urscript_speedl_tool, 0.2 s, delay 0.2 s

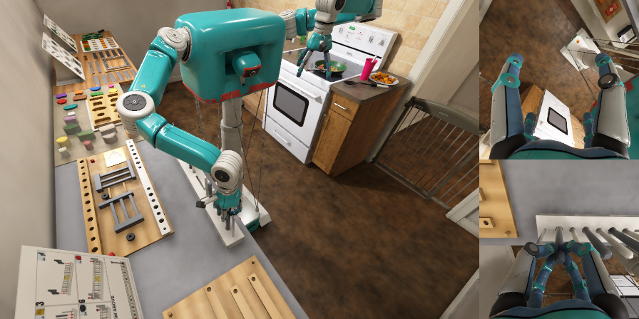R -23 629 407, 0 100 0, 23 0 97, 11, tips 0 -12 122, 12 0 122, 0 12 122, -12 0 122. L 282 318 827, 0 100 0, -83 0 -56, 126, tips 0 73 123, 73 0 123, 0 -73 123, -73 0 123. Base. Camera 764, 2 69 72, 100 -3 0

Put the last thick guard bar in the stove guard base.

speedl(in_tool([0.000, 0.000, 0.003, 0.00, 0.00, 0.00]), a=5) # right
rq_move(255) # right
set_thumb([0.000, -0.006, 0.002]) # right
set_index([0.026, 0.000, 0.016]) # right
set_middle([0.000, 0.000, 0.000]) # right
set_ring([-0.025, 0.000, 0.015]) # right
speedl(in_tool([0.000, 0.000, 0.000, 0.00, 0.00, 0.00]), a=5) # left
rq_move(0) # left
set_thumb([0.000, 0.000, 0.000]) # left
set_index([0.000, 0.000, 0.000]) # left
set_middle([0.000, 0.000, 0.000]) # left
set_ring([0.000, 0.000, 0.000]) # left
set_base([0.000, 0.000, 0.00])
